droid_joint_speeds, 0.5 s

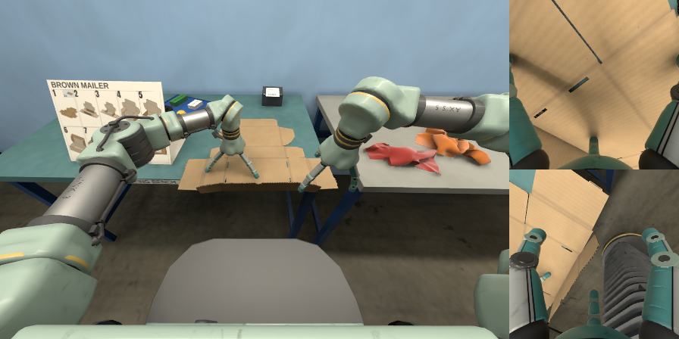R joints 102 48 -92 125 -123 108 43, 428 -205 112, 15 0 -99, -99 0 -15, 142, tips 0 -82 146, 71 41 146, -71 41 146. L joints 85 16 -90 70 -127 105 13, 583 80 -5, -1 0 -100, 99 -15 -1, 142, tips 0 109 127, 96 -55 128, -95 -56 128. Torso joints 257. Base. Head 0 47. Camera 101 -1 492, 68 0 -73, 0 -100 0

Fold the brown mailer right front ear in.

[-0.27, 0.31, 0.02, 0.09, -0.18, -0.09, 0.60, 0.00, 0.000, 0.000, 0.000, 0.000, 0.000, 0.000, 0.000, 0.000, 0.000, 0.00, 0.00, 0.00, 0.00, 0.00, 0.00, 0.00, 0.00, 0.000, 0.000, 0.000, -0.001, -0.002, 0.000, -0.001, 0.001, 0.002, 0.000, 0.000, 0.000, 0.000, 0.00, 0.00]
